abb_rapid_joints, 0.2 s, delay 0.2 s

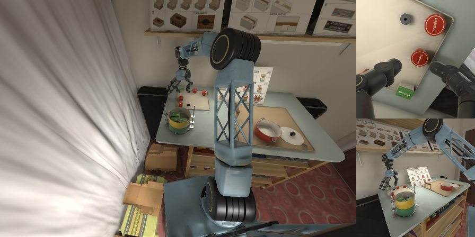R joints 13 38 23 78 -17 68 -82, 825 3 133, -2 -4 -100, -8 100 -4, 44, tips 0 -35 176, 30 125 157, 0 32 178, -30 125 157. Torso joints 472. Base. Camera 18 189 697, 66 -12 -74, -18 -98 0
MoveAbsJ [13.0,38.4,22.5,77.8,-17.1,68.2,-82.5], vmax, fine, tool0;
g_MoveTo 43.7;
Set_thumb [0.0,-34.5,175.7];
Set_index [30.3,124.7,157.0];
Set_middle [0.0,32.5,177.5];
Set_ring [-30.3,124.6,156.7];
Set_torso [472.4];
Set_base [0.0,0.0,0.0];

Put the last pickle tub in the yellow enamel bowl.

MoveAbsJ [12.9,44.3,25.4,69.2,-21.1,72.1,-98.8], vmax, fine, tool0;
Set_thumb [0.0,-33.8,175.6];
Set_index [30.3,125.0,157.1];
Set_middle [0.0,32.6,177.4];
Set_ring [-30.3,124.2,156.8];
Set_base [0.1,0.0,0.0];
